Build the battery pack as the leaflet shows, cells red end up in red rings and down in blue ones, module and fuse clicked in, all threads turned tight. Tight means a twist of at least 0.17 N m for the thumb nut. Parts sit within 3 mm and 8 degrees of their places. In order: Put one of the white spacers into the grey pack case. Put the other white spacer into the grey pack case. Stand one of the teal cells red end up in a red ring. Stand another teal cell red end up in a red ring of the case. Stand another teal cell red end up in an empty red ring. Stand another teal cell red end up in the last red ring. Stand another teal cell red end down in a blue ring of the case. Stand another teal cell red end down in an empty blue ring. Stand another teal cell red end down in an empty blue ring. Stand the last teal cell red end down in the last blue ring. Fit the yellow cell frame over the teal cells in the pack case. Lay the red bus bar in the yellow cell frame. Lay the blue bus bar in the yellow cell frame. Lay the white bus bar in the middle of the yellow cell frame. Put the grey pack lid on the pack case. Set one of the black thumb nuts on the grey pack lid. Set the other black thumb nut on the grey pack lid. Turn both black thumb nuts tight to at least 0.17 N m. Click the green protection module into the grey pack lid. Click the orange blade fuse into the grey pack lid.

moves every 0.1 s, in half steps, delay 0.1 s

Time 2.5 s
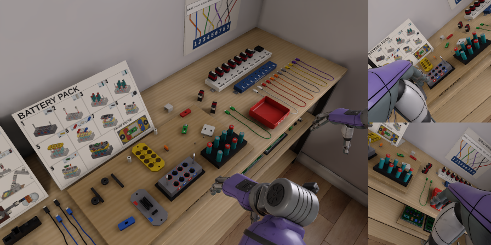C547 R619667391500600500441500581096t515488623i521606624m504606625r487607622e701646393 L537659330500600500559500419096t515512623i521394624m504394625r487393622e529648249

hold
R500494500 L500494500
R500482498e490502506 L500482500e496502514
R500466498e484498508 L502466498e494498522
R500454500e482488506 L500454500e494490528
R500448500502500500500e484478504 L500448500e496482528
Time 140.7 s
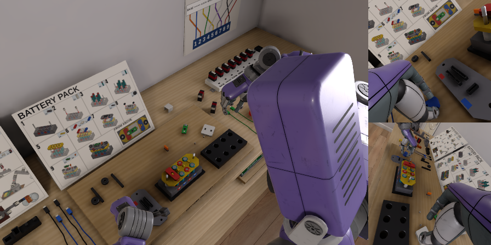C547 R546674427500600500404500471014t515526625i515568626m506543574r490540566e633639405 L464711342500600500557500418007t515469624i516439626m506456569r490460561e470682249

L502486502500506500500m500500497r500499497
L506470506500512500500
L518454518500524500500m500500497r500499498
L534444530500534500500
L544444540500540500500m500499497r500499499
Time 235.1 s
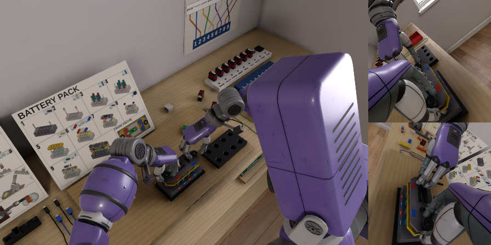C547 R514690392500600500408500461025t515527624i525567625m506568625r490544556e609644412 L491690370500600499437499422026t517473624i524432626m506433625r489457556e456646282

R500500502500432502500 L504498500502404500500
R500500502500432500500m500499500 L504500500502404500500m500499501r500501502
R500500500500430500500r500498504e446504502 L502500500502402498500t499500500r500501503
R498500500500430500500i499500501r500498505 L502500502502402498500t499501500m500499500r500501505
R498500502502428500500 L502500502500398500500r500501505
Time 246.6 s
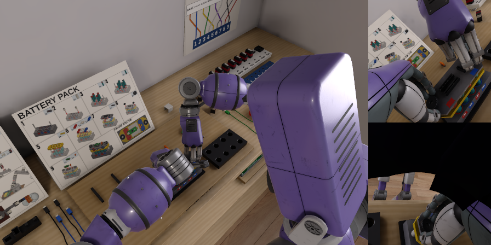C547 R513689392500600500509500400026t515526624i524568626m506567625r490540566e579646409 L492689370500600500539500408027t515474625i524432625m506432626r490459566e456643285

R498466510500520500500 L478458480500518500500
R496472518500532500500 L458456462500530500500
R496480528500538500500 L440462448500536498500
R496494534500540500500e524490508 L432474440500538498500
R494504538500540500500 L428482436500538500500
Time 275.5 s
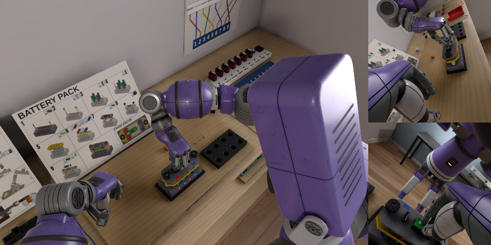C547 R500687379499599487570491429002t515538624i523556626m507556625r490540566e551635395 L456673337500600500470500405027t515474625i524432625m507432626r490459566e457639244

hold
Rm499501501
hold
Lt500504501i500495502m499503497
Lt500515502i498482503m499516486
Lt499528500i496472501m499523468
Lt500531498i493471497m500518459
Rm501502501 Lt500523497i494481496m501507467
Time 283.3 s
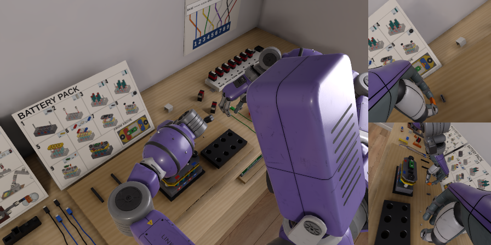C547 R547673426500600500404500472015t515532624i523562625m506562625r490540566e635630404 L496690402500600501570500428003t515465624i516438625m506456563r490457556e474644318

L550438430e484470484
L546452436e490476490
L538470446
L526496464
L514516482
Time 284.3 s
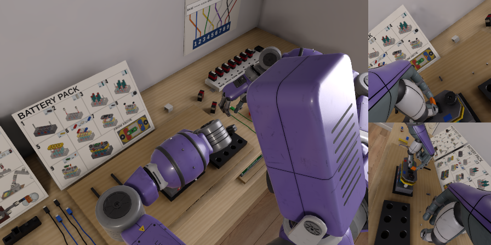C547 R547673426500600500404500472015t515532624i523562625m506562625r490540566e635630404 L508684386500600500570500428003t515465624i516438625m506456563r490457556e471642315

hold
L500502500
L500506498502500502500
L500510498
L500510498
L500508500
L500508500
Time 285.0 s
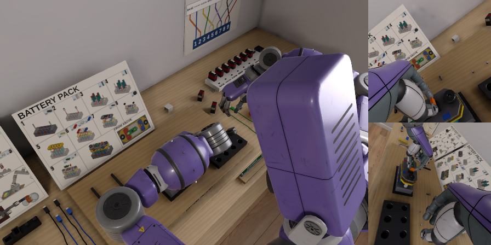C547 R547673426500600500404500472015t515532624i523562625m506562625r490540566e635630404 L508686386500600501570501428003t515465624i516438625m506456563r490457556e471643314

L500508500
hold
hold
hold
L500504500
L500506500
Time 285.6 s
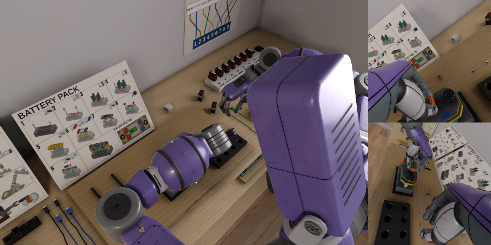C547 R547673426500600500404500472015t515532624i523562625m506562625r490540566e635630404 L508687386500600501570501428002t516464623i516438625m506456563r490457556e471643314

L500510500
L500510500
L500512500
L500514500
L500516500
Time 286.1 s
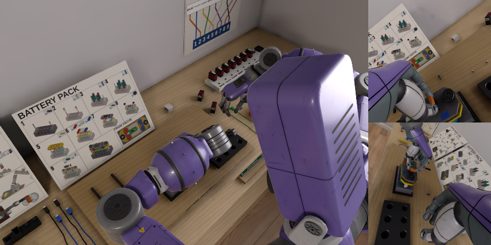C547 R547673426500600500404500472015t515532624i523562625m506562625r490540566e635630404 L508687386499600501570501428002t515464623i516438625m506456563r490457556e471644314

L500518500t506465482m500499500
L498520500
hold
hold
hold
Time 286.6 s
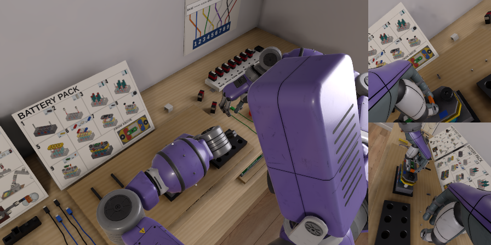C547 R547673426500600500404500472015t515532624i523562625m506562625r490540566e635630404 L508689386500600501570501428003t517464624i516438625m507455563r490457556e471645314

L498506500
L498502500t503473488i505529486
L498500500t501490497i502511497
L500498500t500501500i500499500
hold
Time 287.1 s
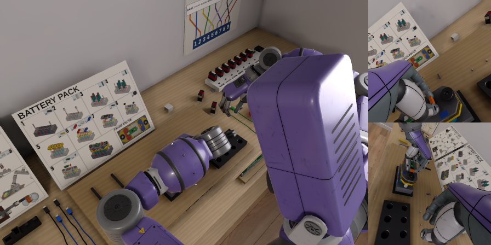C547 R547673426500600500404500472015t515532624i523562625m506562625r490540566e635630404 L508688386500600501570501428004t517466624i516438625m506455563r490457556e471644314

Lt500501500i500498500
Lt500501500i500498500
Lt500503500i500497500
Lt500503499
Lt500503500i499500500m500501502r500501502
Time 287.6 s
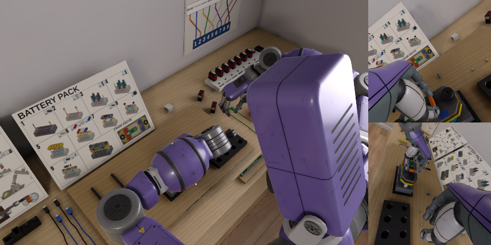C547 R547673426500600500404500472015t515532624i523562625m506562625r490540566e635630404 L508688386500600501570501428010t517469624i516433625m506455563r490457556e471644314

L500496500t499503500m500501505r500501505
L498486500500502500500m500502507r500502506e498486498
L496474498500506500500t499505500i500497500m500502505r500501506e492478492
L480464484500516500500t499510500i500492500m500500505r500501505
L464460466500526500500t499514500i500487500m500499504
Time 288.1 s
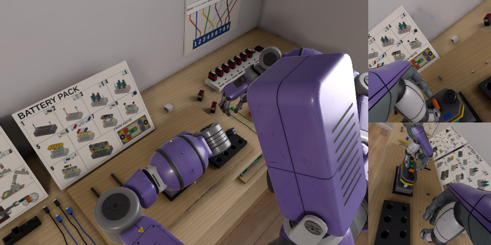C547 R547674427500600500404500472015t515532624i523562625m506562625r490540566e635630404 L506684385500600501566501425017t516476624i515430625m507458571r490460564e469641312

L446464452500534500500t500514500i500486500
L440478444500536500500t500510500m500499502r500500501
L434486440500538500500e448498384
L434492440500538500500e458498382
L436492442500536498500
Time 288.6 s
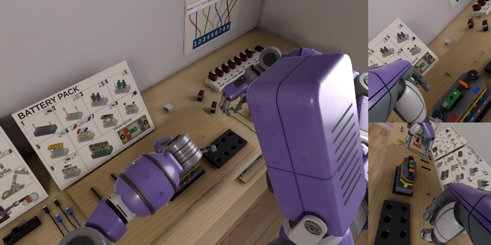C547 R547673426500600500404500472015t515532624i523562625m506562625r490540566e635630404 L493678372499600501542501409039t515490624i515416625m507456574r490460566e458639292

L436492442498536498500
L434492440498536500500
L434494440500536500500
L434492440500538500500
L434492442498538500500
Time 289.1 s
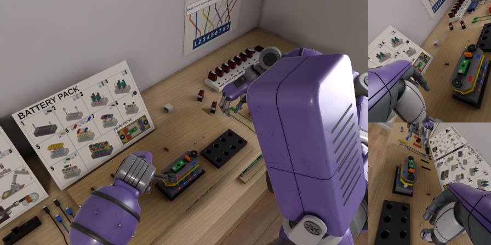C547 R547673426500600500404500472015t515532624i523562625m506562625r490540566e635630404 L474676354500600501507501400040t515491624i515416625m507456574r490460566e454641259

L434492442498538500500e510496432
L436494444500536500500e510496442
L440492446500534500500e510496452
L448496452498530500500
L462492466500522502500
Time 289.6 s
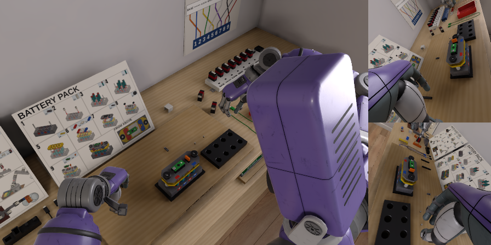C547 R547673426500600500404500472015t515532624i523562625m506562625r490540566e635630404 L459674340500600501476501403040t515491624i515416625m507456574r490460566e457640245

L476500478498514500500
hold
L498500498
hold
hold
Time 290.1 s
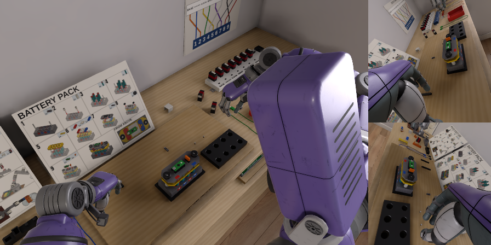C547 R547673427500600500404500472015t515532624i523562625m506562625r490540566e635630404 L456674337501600500470500405040t515491624i515416625m507456574r490460566e457640244

hold
hold
hold
hold
hold
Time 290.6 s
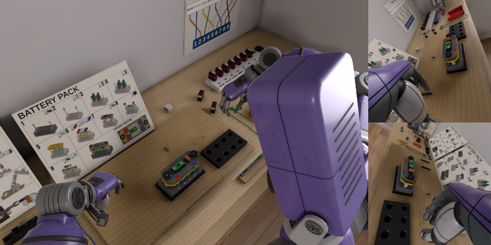C547 R547673426500600500404500472015t515532624i523562625m506562625r490540566e635630404 L456674337500600500470500405040t515491624i515416625m507456574r490460566e457640244

done
